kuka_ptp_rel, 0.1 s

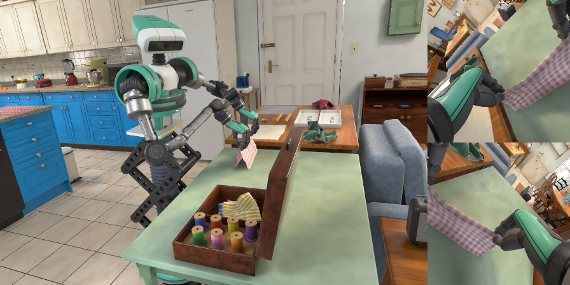R joints 26 23 -42 124 8 -93 40, 437 -48 105, 1 -1 -100, 99 15 1, 0, tips 14 38 125, 21 50 125, 4 49 125, -13 47 121, -28 49 109. L joints 44 59 -57 132 31 -77 61, 428 152 106, 0 0 -100, -100 9 0, 0, tips 14 -39 125, 22 -50 126, 3 -51 125, -13 -47 121, -28 -49 110. Torso joints 268. Base. Camera 812 -1269 564, -37 87 -32, 93 36 -9

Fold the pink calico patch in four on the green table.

R: PTP_REL {A1 0.92, A2 -0.71, A3 0.55, A4 0.36, A5 0.47, A6 -2.15, A7 0.13}
L: PTP_REL {A1 0.94, A2 -0.33, A3 0.68, A4 0.01, A5 1.34, A6 -0.66, A7 -0.88}
